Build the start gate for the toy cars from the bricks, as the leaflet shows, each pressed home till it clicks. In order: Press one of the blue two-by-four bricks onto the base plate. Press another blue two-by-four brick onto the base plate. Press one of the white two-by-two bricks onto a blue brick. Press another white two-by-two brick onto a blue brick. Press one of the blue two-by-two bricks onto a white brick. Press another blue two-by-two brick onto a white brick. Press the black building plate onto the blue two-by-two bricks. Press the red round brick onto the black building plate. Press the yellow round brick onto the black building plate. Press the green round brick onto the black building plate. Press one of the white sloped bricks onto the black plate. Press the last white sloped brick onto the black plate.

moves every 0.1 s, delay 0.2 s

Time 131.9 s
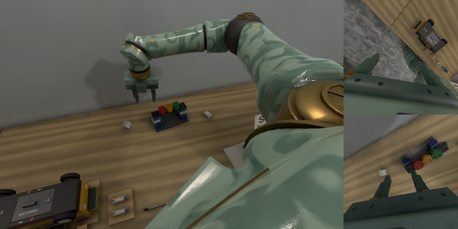C550 R472615364500600506599500511054e542545352 L378547220500600500570500571110e415480159 E455550

R485502495499481501500
R486503496500482500500
R486504496500482500500
R486504496499482500500
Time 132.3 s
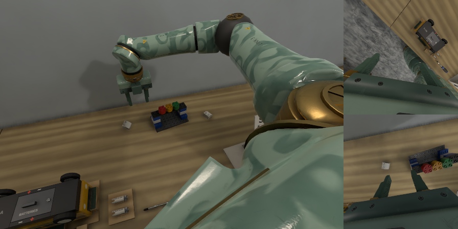C550 R465616363498600505592500539054e536546352 L378547220500600500570500571110e415480159 E455550

R486505496499482500500
R487506496499482500500
R487507496499482499500
R488508496500482499500
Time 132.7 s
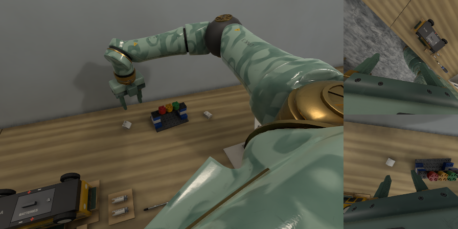C550 R460617361497600503580500560054e531546351 L378547220500600500570500571110e415480159 E455550

R488509496500481500500
R489509497500481500500
R491510497500482500500
R492512497499482500500
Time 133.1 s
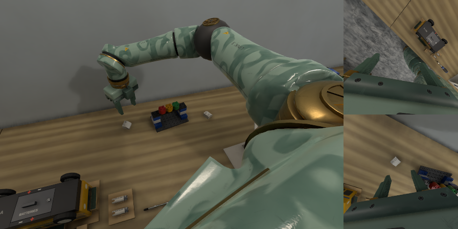C550 R454622359498600501557500582054e523548349 L378547220500600500570500571110e415480159 E455550

R493514498499483499500
R494514498500484499500
R495514498500487500500
R497514498500490500500
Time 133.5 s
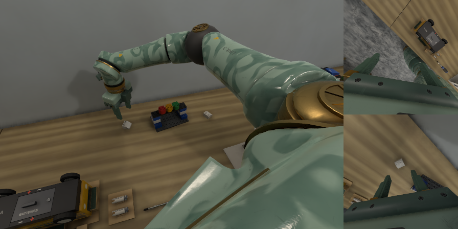C550 R450627358500600500532500595054e518551347 L378547220500600500570500571110e415480159 E455550

R498513499500493500500
R499511500500496500500
R500509499500498500500
R500506500
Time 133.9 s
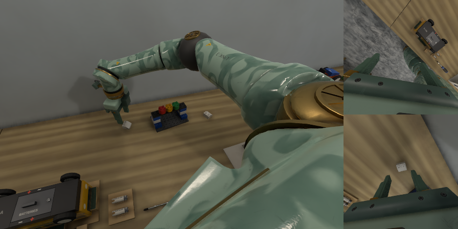C550 R448633358500600500519500598054e515554345 L378547220500600500570500571110e415480159 E455550

R500503500
hold
hold
hold
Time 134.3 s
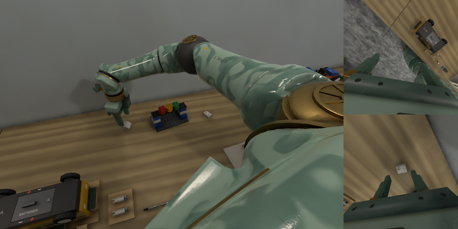C550 R448636358500600500518500598054e515555345 L378547220500600500570500571110e415480159 E455550

hold
R501508501
R502516501
R502520501
R501519501
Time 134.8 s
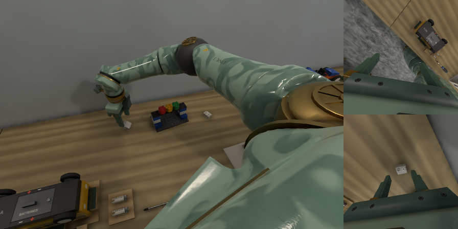C550 R449638358500600500518500598054e515556345 L378547220500600500570500571110e415480159 E455550

R501516499
R500511500
R500508500
R500505500
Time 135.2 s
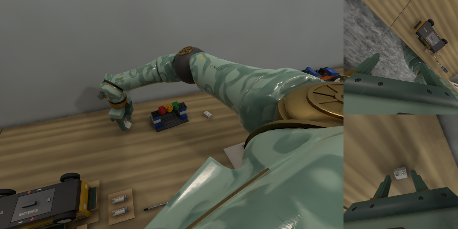C550 R449647359500600500518500598054e513562342 L378547220500600500570500571110e415480159 E455550

R500502500
hold
hold
R501500499501500500460
R501500500501500500460
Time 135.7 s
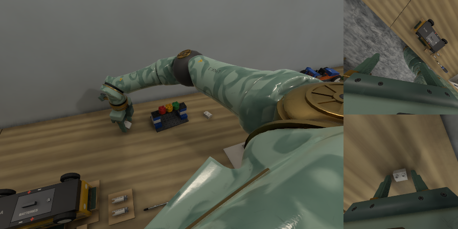C550 R449648359500600500518500598054e512563342 L378547220500600500570500571110e415480159 E455550

R500499500500500500466
hold
hold
hold
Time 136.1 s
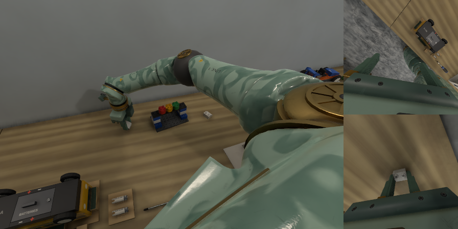C550 R449648358500600500518500598030e512563342 L378547220500600500570500571110e415480159 E455550

R501489500500501500500
R501479500500503500500
R502477500500509500500
R503480500500514500500
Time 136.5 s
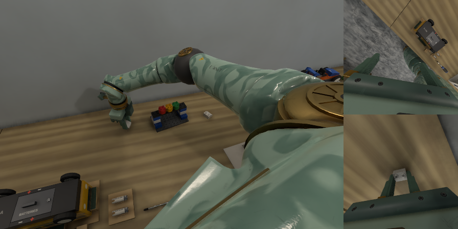C550 R449644359500600500520500598030e514560343 L378547220500600500570500571110e415480159 E455550

R503484500500517500500
R503487501499518500500
R503488500499518500500
R504488500500518500500
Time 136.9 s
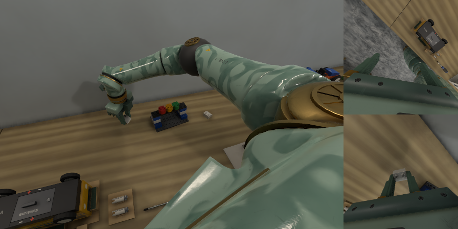C550 R450637359500600500543500590030e517556346 L378547220500600500570500571110e415480159 E455550

R505489500500518500500
R506490501500519499500
R505490501500518499500
R505490500500517500500
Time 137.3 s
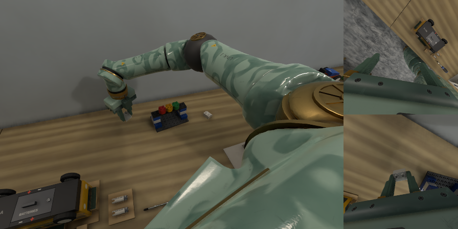C550 R452632359500600500567500575030e520554347 L378547220500600500570500571110e415480159 E455550

R506490500500518500500
R507490501500519500500
R508491501500518500500
R508491501500518500500
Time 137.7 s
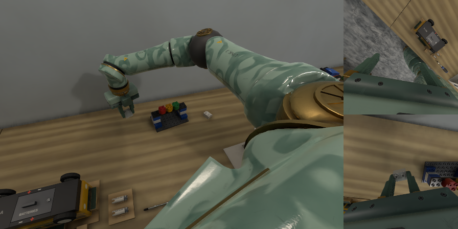C550 R454628359500600500583500556030e523553348 L378547220500600500570500571110e415480159 E455550

R507491501499518499500
R508491501499518499500
R508492500500518500500
R509492501500518500500
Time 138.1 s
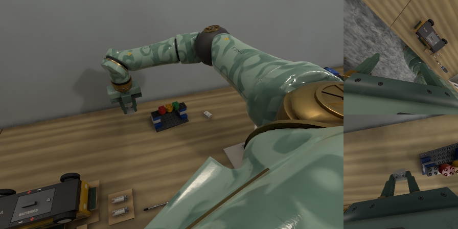C550 R458624360500600500596500528030e527551350 L378547220500600500570500571110e415480159 E455550

R509492501500518500500
R509492501500518500500
R509493501500518499500
R509493501500518499500
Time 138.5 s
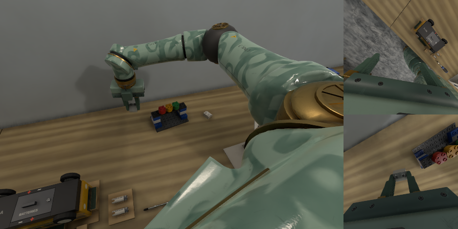C550 R462621360499600500600501500030e532550351 L378547220500600500570500571110e415480159 E455550

R510493501500518500500
R510493501500518500500
R510494501500518500500
R510494501500518500500
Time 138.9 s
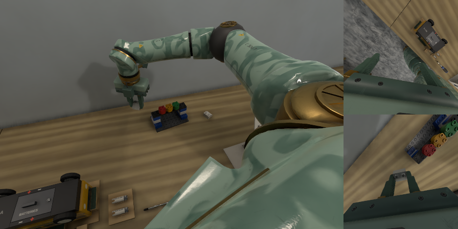C550 R465618361500600500597500476030e536550351 L378547220500600500570500571110e415480159 E455550

R510494501499518500500
R510494501499518499500
R511495501500518499500
R510495501500518500500
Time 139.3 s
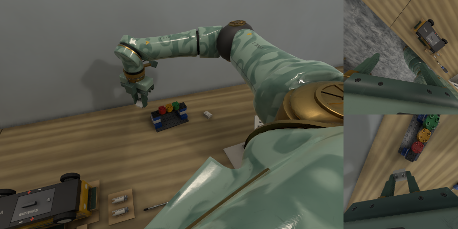C550 R470615361500600500587500450030e540549351 L378547220500600500570500571110e415480159 E455550

R511495501500518500500
R511496501500518500500
R512497501500519500500
R512499501500518499500
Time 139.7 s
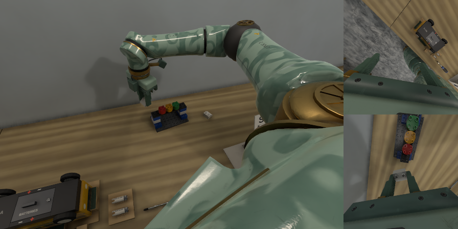C550 R474613362500600500570500428030e545549351 L378547220500600500570500571110e415480159 E455550

R512502501500516499500
R511507501500515500500
R509514501500511500500
R505519500500506500500e503505499
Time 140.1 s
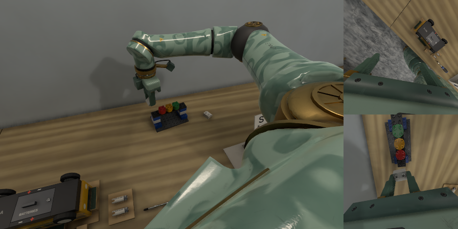C550 R479614362500600500548500412030e550550351 L378547220500600500570500571110e415480159 E455550

R502519500500503500500
R500515500
R500511500
R501507500
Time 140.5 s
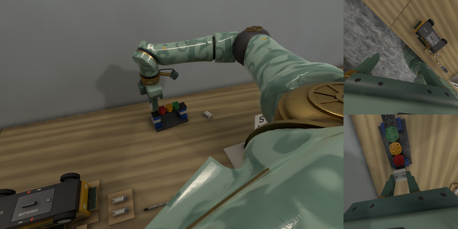C550 R481622363500600500540500408030e551553350 L378547220500600500570500571110e415480159 E455550

hold
hold
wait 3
R500501498
R499503497
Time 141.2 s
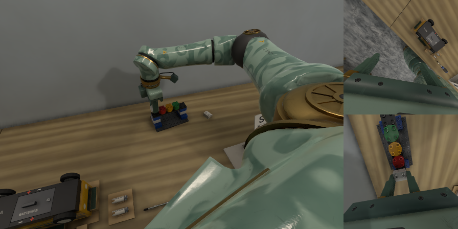C550 R481624363500600500540500408030e551554350 L378547220500600500570500571110e415480159 E455550

R499505498
R500507499
R502507500
R502506501
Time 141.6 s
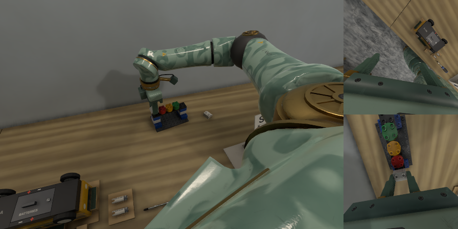C550 R481626362500600500540500408030e551555350 L378547220500600500570500571110e415480159 E455550

R502504501
R501503499
R501503499
R500502500
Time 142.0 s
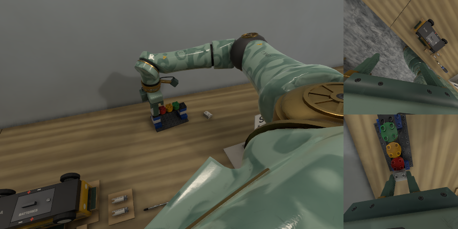C550 R482628362500600500540500408030e551556350 L378547220500600500570500571110e415480159 E455550

R500502500
R500503500
R500506500
R500508499
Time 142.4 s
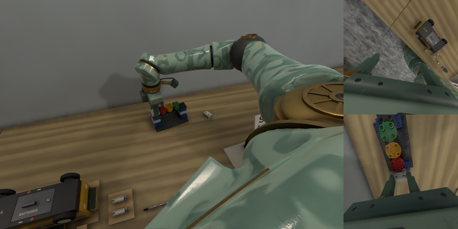C550 R482630362500600500540500408030e551557350 L378547220500600500570500571110e415480159 E455550

R500511500
R501510500
R501511500
hold
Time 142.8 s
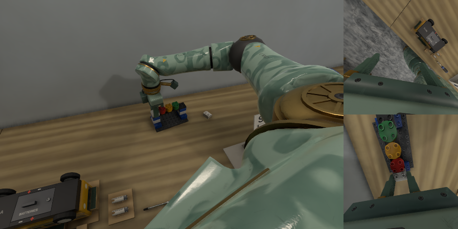C550 R481631363500600500540500408030e550557350 L378547220500600500570500571110e415480160 E455550

hold
R501506500
R501501500500500500513
R500500499
hold
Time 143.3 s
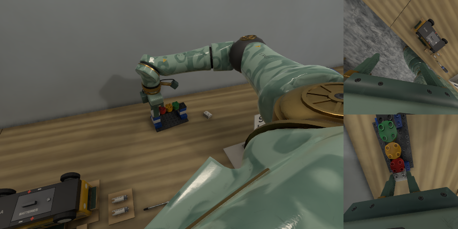C550 R482631362500600500540500408035e551557350 L378547220500600500570500571110e415480159 E455550

hold
R501497500
R500487500
R501477500
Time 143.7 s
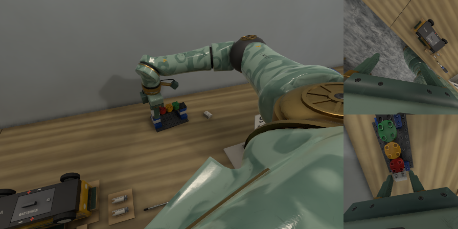C550 R482631362500600500540500408043e551557350 L378547220500600500570500571110e415480159 E455550

R505474501500496500500
R509476501500491500510
R512484502500486500500
R514490502500483500500
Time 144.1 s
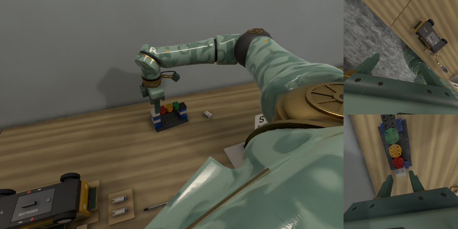C550 R483622362500600501544501410043e553553350 L378547220500600500570500571110e415480159 E455550

R514495502500482500500
R512497501500481500500
R512498501499481500500
R512498502500481500500
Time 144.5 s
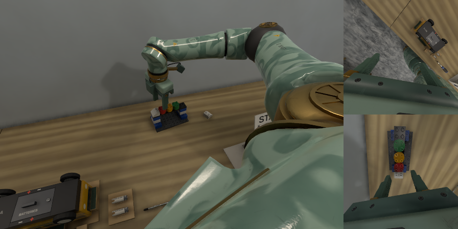C550 R489618363499600501565501424053e559550350 L378547220500600500570500571110e415480159 E455550

R511499502500481500500
R512499502500482500500
R511500501500482500500
R511500501500482500500
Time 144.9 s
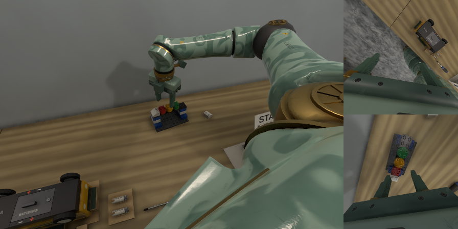C550 R494617364500600500586500450053e564548349 L378547220500600500570500571110e415480159 E455550

R512500501500482500500
R512500502500481500500
R512501502500481500500
R511501501500482500500
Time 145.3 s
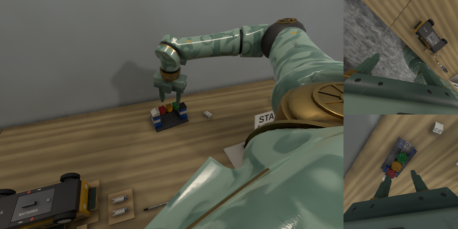C550 R499617365500600500596500472053e567547348 L378547220500600500570500571110e415480159 E455550

R511501501500482500500
R511501501500481500500
R512501501500482500500
R512501501500482500500
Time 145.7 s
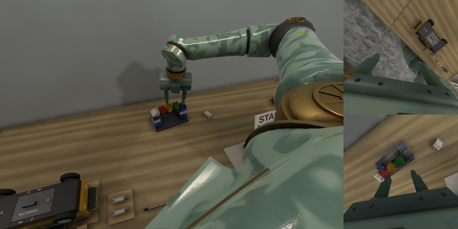C550 R504618365500600500600500505053e572546346 L378547220500600500570500571110e415480159 E455550

R511501502501482500500
R511502502501481500500
R512502501500481500500e507494497
R512502501500482500500
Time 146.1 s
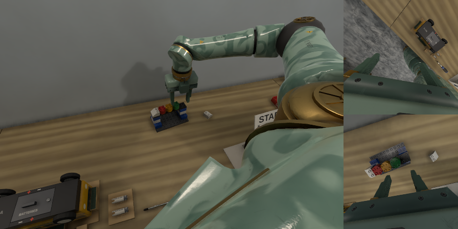C550 R509619366500600501594500533053e576545345 L378547220500600500570500571110e415480159 E455550

R511501502500482500500
R511502501500481500500
R511502502500481500500
R512502501500482500500
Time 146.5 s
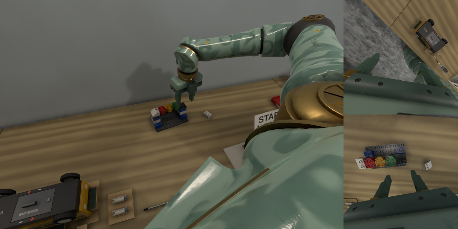C550 R514620367500600500584500555053e578544344 L378548220500600500570500571110e415480159 E455550

R512502501500482500500
R511502501500482500500
R511503502500482500500
R511503502500481500500
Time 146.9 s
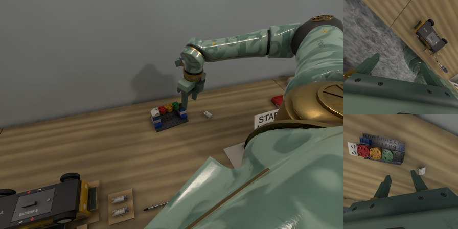C550 R519621368500600500562500578053e583543341 L378548220500600500570500571110e415480159 E455550

R511502501500481500500
R512502501500482500500
R512503501500481500500
R511503502500481500500
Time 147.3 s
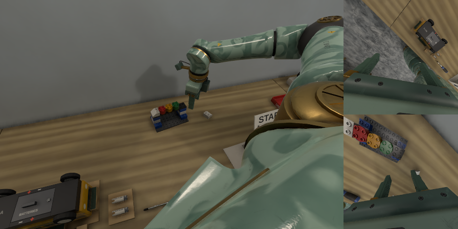C550 R524622368500600500537500593053e586543339 L378548220500600500570500571110e415480159 E455550

R511503502500482500500
R511503501500482500500
R511503501500482500500
R511504501500481500500
